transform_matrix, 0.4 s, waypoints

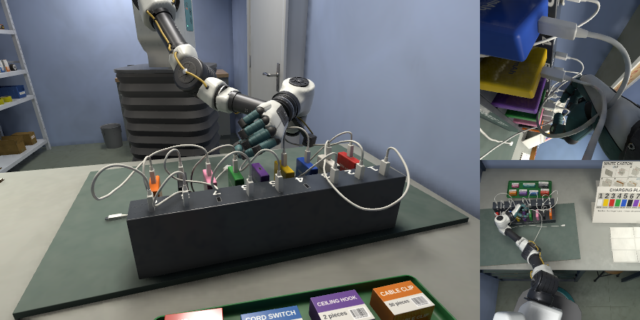R 333 -658 151, -82 -36 -45, 31 -93 18, 11, tips 17 28 106, 17 65 108, 6 43 74, -10 40 66, -21 39 59. Base. Camera 414 -1141 347, -13 91 -39, 99 13 -2
matrix: 0.480 0.308 -0.821 0.333 -0.011 -0.934 -0.357 -0.658 -0.877 0.180 -0.445 0.151; gripper: 0.011; thumb: 0.017 0.028 0.106; index: 0.017 0.065 0.108; middle: 0.006 0.043 0.074; ring: -0.010 0.040 0.066; little: -0.021 0.039 0.059
base: 0.000 0.000 0.000

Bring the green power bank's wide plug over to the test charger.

matrix: 0.573 0.389 -0.721 0.339 0.121 -0.911 -0.395 -0.613 -0.810 0.139 -0.569 0.180; index: 0.018 0.066 0.107; middle: 0.006 0.044 0.074; ring: -0.010 0.041 0.066; little: -0.021 0.039 0.060
